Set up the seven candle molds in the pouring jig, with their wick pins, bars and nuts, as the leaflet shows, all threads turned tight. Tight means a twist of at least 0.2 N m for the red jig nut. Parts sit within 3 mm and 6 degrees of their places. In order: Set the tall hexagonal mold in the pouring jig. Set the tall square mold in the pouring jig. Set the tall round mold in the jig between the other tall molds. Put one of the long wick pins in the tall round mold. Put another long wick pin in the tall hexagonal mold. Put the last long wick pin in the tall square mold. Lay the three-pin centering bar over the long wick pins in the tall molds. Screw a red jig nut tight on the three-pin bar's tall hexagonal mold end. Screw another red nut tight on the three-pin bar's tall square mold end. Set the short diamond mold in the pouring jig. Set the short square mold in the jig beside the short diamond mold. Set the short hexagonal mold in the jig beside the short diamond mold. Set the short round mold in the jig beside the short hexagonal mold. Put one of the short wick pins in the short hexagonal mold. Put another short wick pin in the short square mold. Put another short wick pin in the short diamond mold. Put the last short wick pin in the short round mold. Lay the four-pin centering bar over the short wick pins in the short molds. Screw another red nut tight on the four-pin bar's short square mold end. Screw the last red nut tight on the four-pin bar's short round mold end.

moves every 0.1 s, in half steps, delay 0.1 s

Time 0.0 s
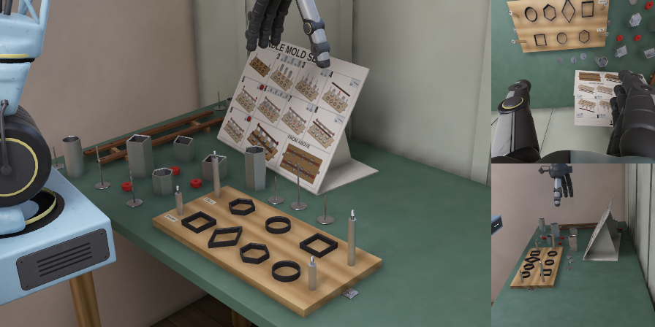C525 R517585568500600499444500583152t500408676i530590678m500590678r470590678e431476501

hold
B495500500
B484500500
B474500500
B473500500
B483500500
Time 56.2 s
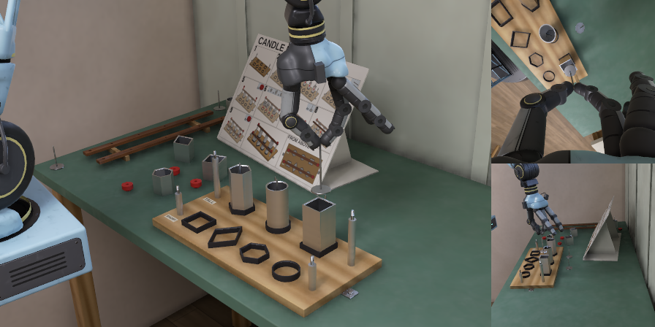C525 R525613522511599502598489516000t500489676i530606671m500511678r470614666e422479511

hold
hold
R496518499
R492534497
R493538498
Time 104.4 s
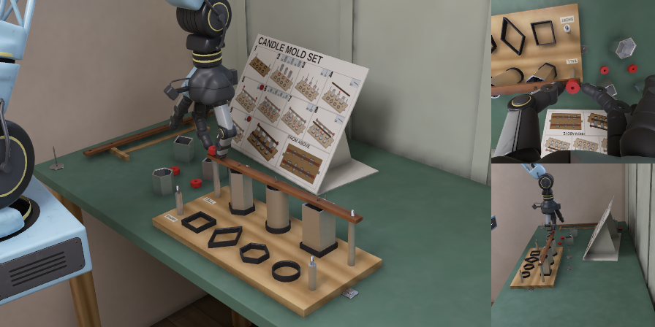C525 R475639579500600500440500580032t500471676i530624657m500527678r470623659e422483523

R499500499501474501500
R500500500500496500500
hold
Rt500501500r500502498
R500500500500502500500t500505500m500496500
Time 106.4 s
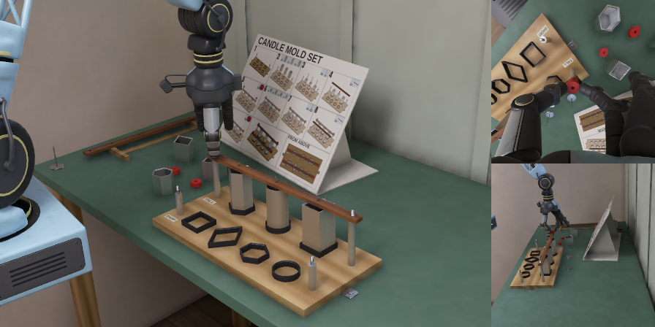C525 R475639579500600500509500600019t500477675i530603672m500520677r470607671e418484527

R499500501500598500500
R501500501500600500500
R501500501500600500500e470508527
R500500500500598500500
R500500500501598501500
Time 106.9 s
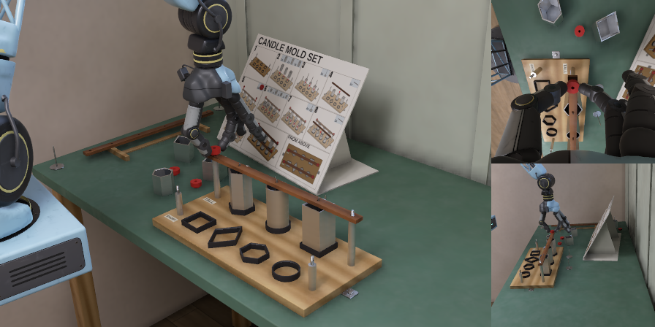C525 R476639579500600500584500554019t500477675i530596676m500520677r470604673e410485533

R501500501501598501500
R500500500500598500500t500514495i500499500m500480492r500504497e466514534
R500500500500600500500
R500500500500600500500
R500500500500602500500
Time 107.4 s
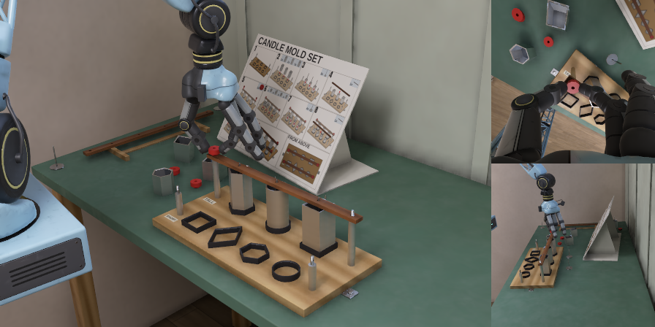C525 R475639579500600500594500467019t500477675i530595676m500520677r470602674e402488541

R500500500499602501500e461524541
R500500500499602501500m500481493
R501500499500602500500
R501500499500602500500e458530543
R500500500500600500500t500513495
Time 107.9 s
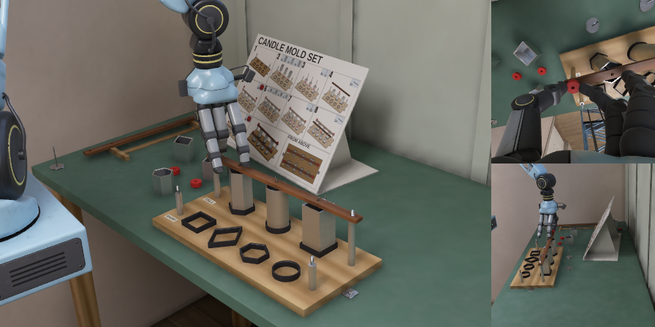C525 R475639579500600500529500404019t500477675i530595676m500520677r470602674e392494550

R500500500500600500500
R500500497500598500500m500482493
R501500499499598501500e460544548
R500500500499598501500t500512496m500483494
R499500499500588500500
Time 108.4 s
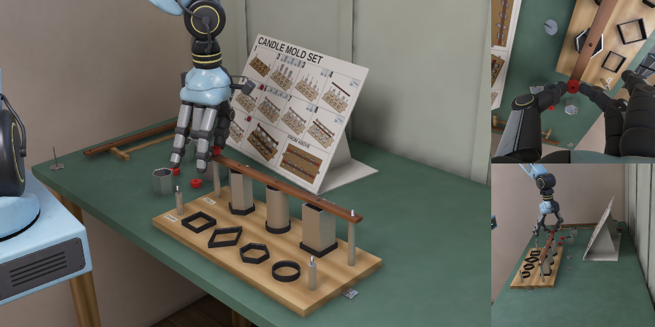C525 R475639579500600500442500419019t500477675i530595676m500520677r470602674e382503562

R500500497500550500500
R500500497500516500500m500484494
hold
Rt500511496m500485494
Rt500508498m500490497r500504498
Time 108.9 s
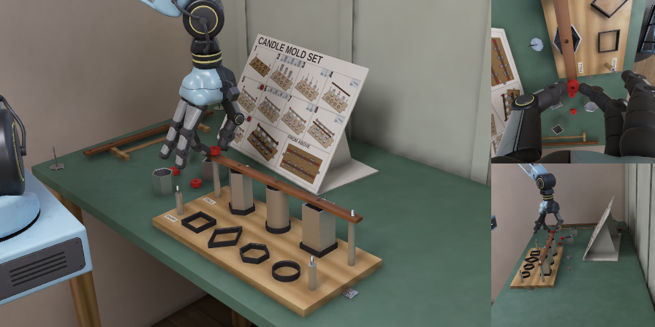C525 R475639579500600500414500449019t500477676i530595676m500520677r470602674e377509567

R500500497500496500500t500502499m500498499r500501499
R499500499500494500500t500499500m500501500r500499500
R500500500500494500500r500499501
R500500500500484500500m500501500e503496497
R501498499500450500500t500499500m500501500
